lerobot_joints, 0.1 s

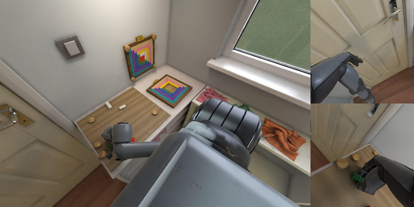R joints -9 25 -42 125 -10 -71 38, 421 -96 26, 0 -1 -100, 98 17 -1, 17, tips 16 29 123, 25 63 125, 6 64 124, -13 41 64. L joints 1 45 24 119 49 -90 5, 495 472 236, 0 0 -100, -100 0 0, 96, tips 17 13 122, 29 -106 123, 6 -107 125, -18 -107 121. Torso joints 690. Base. Head -50 51. Camera 99 -58 640, 40 -49 -78, -77 -64 0
{"right_j1.pos": -8.7, "right_j2.pos": 25.4, "right_j3.pos": -42.2, "right_j4.pos": 124.6, "right_j5.pos": -9.6, "right_j6.pos": -71.3, "right_j7.pos": 38.1, "right_grip.pos": 18, "right_thumb_x.pos": 16.3, "right_thumb_y.pos": 29.5, "right_thumb_z.pos": 123.3, "right_index_x.pos": 24.9, "right_index_y.pos": 62.7, "right_index_z.pos": 124.9, "right_middle_x.pos": 5.6, "right_middle_y.pos": 63.9, "right_middle_z.pos": 124.3, "right_ring_x.pos": -13.2, "right_ring_y.pos": 40.5, "right_ring_z.pos": 64.2, "left_j1.pos": 0.7, "left_j2.pos": 45.1, "left_j3.pos": 23.6, "left_j4.pos": 118.5, "left_j5.pos": 49.4, "left_j6.pos": -89.7, "left_j7.pos": 5.3, "left_grip.pos": 100, "left_thumb_x.pos": 16.8, "left_thumb_y.pos": 12.6, "left_thumb_z.pos": 122.0, "left_index_x.pos": 29.1, "left_index_y.pos": -106.0, "left_index_z.pos": 123.5, "left_middle_x.pos": 5.6, "left_middle_y.pos": -106.9, "left_middle_z.pos": 124.6, "left_ring_x.pos": -18.0, "left_ring_y.pos": -107.0, "left_ring_z.pos": 121.0, "t1.pos": 690.4, "forward.pos": 0.0, "left.pos": 0.0, "turn_left.pos": 0.0, "pan.pos": -50.3, "tilt.pos": 50.9}

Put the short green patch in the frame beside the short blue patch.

{"right_j1.pos": -8.3, "right_j2.pos": 25.4, "right_j3.pos": -41.8, "right_j4.pos": 126.9, "right_j5.pos": -8.9, "right_j6.pos": -73.9, "right_j7.pos": 37.4, "right_grip.pos": 2, "right_thumb_x.pos": 17.8, "right_thumb_y.pos": 41.4, "right_thumb_z.pos": 119.9, "right_index_x.pos": 24.0, "right_index_y.pos": 56.7, "right_index_z.pos": 123.2, "right_middle_x.pos": 5.6, "right_middle_y.pos": 60.2, "right_middle_z.pos": 122.6, "right_ring_x.pos": -13.2, "right_ring_y.pos": 40.5, "right_ring_z.pos": 61.3, "left_j1.pos": 0.6, "left_j2.pos": 45.1, "left_j3.pos": 23.6, "left_j4.pos": 118.5, "left_j5.pos": 49.4, "left_j6.pos": -89.7, "left_j7.pos": 5.3, "left_grip.pos": 100, "left_thumb_x.pos": 16.8, "left_thumb_y.pos": 12.6, "left_thumb_z.pos": 122.0, "left_index_x.pos": 29.1, "left_index_y.pos": -105.9, "left_index_z.pos": 123.5, "left_middle_x.pos": 5.6, "left_middle_y.pos": -106.9, "left_middle_z.pos": 124.6, "left_ring_x.pos": -18.0, "left_ring_y.pos": -107.0, "left_ring_z.pos": 121.0, "t1.pos": 690.5, "forward.pos": 0.0, "left.pos": 0.0, "turn_left.pos": 0.0, "pan.pos": -50.2, "tilt.pos": 50.9}
